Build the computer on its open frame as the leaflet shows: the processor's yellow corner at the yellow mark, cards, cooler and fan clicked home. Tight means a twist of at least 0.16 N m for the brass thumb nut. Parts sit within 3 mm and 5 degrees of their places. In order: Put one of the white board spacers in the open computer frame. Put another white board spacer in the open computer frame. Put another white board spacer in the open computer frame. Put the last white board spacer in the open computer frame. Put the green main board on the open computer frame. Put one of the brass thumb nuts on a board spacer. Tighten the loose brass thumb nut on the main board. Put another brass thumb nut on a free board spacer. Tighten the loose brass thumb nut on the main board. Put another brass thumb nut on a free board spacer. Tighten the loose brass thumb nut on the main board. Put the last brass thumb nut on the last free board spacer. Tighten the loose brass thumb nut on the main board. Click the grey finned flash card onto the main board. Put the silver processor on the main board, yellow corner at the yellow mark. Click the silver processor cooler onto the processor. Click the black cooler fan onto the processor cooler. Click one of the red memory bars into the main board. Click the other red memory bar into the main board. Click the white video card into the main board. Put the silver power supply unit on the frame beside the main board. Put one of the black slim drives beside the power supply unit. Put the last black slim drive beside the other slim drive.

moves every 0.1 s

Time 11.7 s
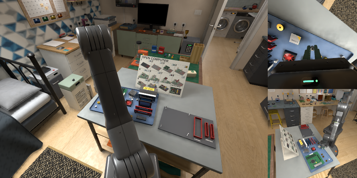C541 R465673395500600500403500477012e468536349

R536473485
R552487478
R560497476
R561500475
R560501475
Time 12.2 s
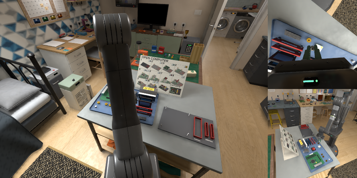C541 R493668384499600500403499477012e484527343

R560502475
R561502475
R561502475
R561502475
R559502475
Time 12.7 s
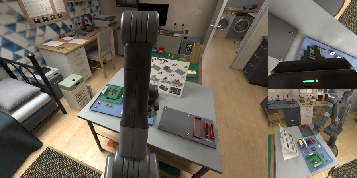C541 R526669370499600500403499477012e504525341

R553502478
R546502481
R535502485
R524501489
R513500495
